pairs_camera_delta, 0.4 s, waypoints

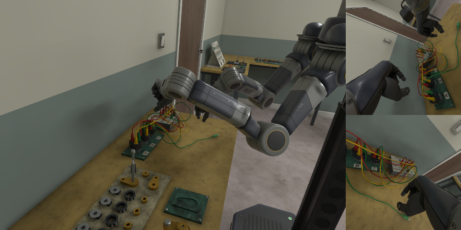R 126 12 1006, -7 91 41, -59 -37 71, 9, tips 15 30 124, 15 64 125, 6 44 75, -10 40 66, -21 39 59. L -53 -34 810, -52 56 65, -20 66 -73, 8, tips 15 -30 125, 16 -64 125, 7 -43 74, -10 -40 66, -21 -39 60. Base. Camera 1333, 6 -91 -40

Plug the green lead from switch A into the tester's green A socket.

R: position x=+1 y=-1 z=+0 rotation rx=+0.2 ry=+0.1 rz=-0.4 grip=+1 thumb thumb_x=+0 thumb_y=+0 thumb_z=+0 index index_x=+0 index_y=+1 index_z=+0 middle middle_x=+0 middle_y=+0 middle_z=+0 ring ring_x=+0 ring_y=+0 ring_z=+0 little little_x=+0 little_y=+0 little_z=+0 | L: position x=+1 y=-1 z=-1 rotation rx=+0.2 ry=+0.3 rz=+0.2 grip=+1 thumb thumb_x=+0 thumb_y=+1 thumb_z=+0 index index_x=+0 index_y=+0 index_z=+0 middle middle_x=+0 middle_y=+0 middle_z=+0 ring ring_x=+0 ring_y=-1 ring_z=-1 little little_x=+0 little_y=+0 little_z=+0 | base forward=-55 left=-75 turn_left=-0.1
